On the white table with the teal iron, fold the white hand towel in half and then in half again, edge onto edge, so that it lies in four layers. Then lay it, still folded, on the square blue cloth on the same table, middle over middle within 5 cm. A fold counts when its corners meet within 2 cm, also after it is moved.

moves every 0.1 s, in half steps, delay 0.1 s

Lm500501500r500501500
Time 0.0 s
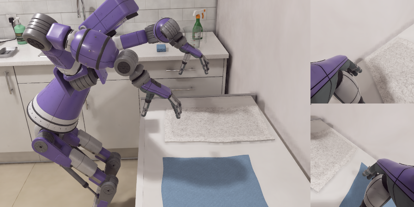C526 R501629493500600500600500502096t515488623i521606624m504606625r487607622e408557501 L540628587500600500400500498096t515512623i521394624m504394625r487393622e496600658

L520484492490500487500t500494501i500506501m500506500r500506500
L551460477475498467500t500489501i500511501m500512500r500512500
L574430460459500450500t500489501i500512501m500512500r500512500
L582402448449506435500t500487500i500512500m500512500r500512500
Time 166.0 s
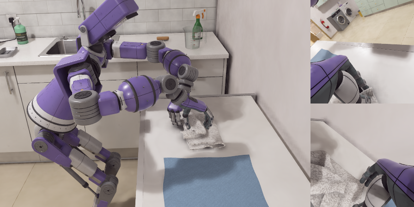C526 R536653512509600501599491511051t515514625i521580625m504580625r488581622e441612474 L517672551503600505553494585005t515473625i521453624m504453625r488453622e497617632

Lt502480495i499506497m500504498
hold
Lm501504498
hold
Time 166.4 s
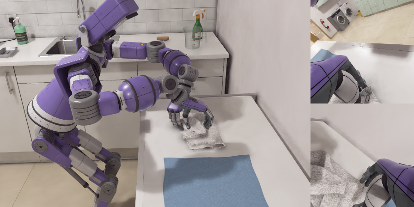C526 R536653512509600501599491511051t515514625i521580625m504580625r488581622e441612474 L517672551503600505553494585001t514469624i520452625m503453625r488453622e497617632

hold
L501484502
L502464506
L506448510
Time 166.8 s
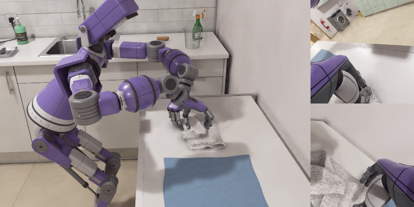C526 R536654512509600501599491511051t515514625i521580625m504580625r488581622e441612474 L517669551503600505553494585001t515469624i520452625m504453626r488453622e498615632

L506444515
L506438519499494503500
L506434526497488503500
L507428536496480502500
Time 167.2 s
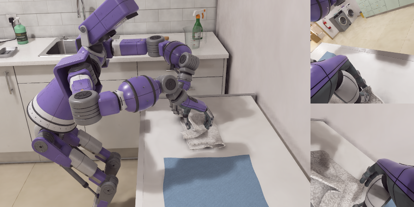C526 R536654512509600501599491511051t515514625i521580625m504580625r488581622e441612474 L518657555502600504549496587001t515469624i520452625m504453626r488453622e498608637

L507424543496476502500
L506422545496476502500
L507426547496476502500
L511440556496472502500
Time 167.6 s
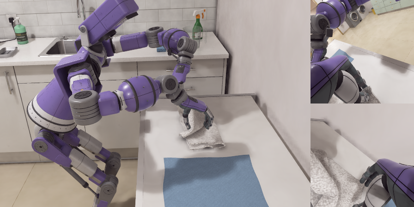C526 R536654512509600501599491511051t515514625i521580625m504580625r488581622e441612474 L519641564501600501534498594001t514469624i520452625m504453626r488453622e497600650

L515462563497468503500
L521500567499466503500
L522536562501468502500
L522560558500470500500
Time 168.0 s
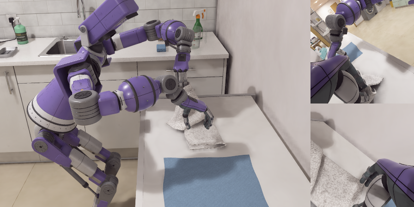C526 R536653512509600501599491511051t515514625i521580625m504580625r488581622e441612474 L523640577500600500511500599001t514469624i520452625m504453626r488453622e494597665

L521566554500474500500
L516564550500480500500
L511556541500486500500
L507550536
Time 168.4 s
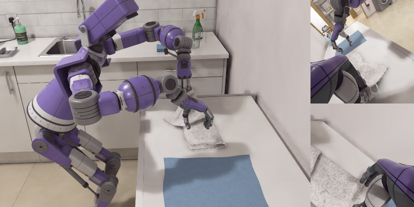C526 R536653512509600501599491511051t515514625i521580625m504580625r488581622e441612474 L527652587500600500496500600001t514469624i520452625m504453626r488453622e492602675

L502548536
L502546536
L499546535
L499538529
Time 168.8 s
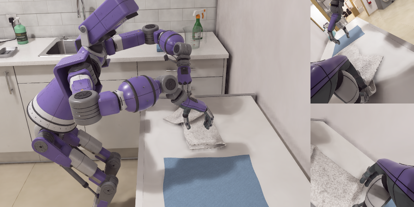C526 R536653512509600501599491511051t515514625i521580625m504580625r488581622e441612474 L527662594500600500495500600001t514469624i520452625m504453626r488453622e490607681

L499534524
L501528517
L500526515
L499516509
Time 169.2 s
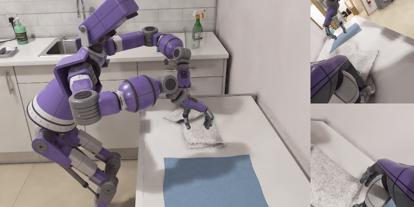C526 R536653512509600501599491511051t515514625i521580625m504580625r488581622e441612474 L527668598500600500495500600001t514469624i520452625m504453626r488453622e489611684

hold
hold
hold
L501500502
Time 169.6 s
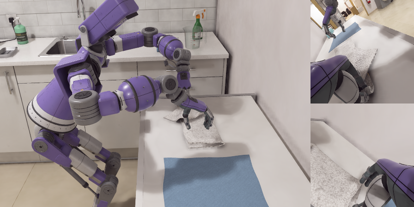C526 R536653512509600501599491511051t515514625i521580625m504580625r488581622e441612474 L527669599500600500495500600001t514469624i520452625m504453626r488453622e489611685

L502500504t502489497i500502499m500500498r499495501
L500500506t502503499i501486502m499484501r499482502
L499500509t502515501i501473502m500471501r499472501
L498500512t501519500i500471500m500471499r499472500
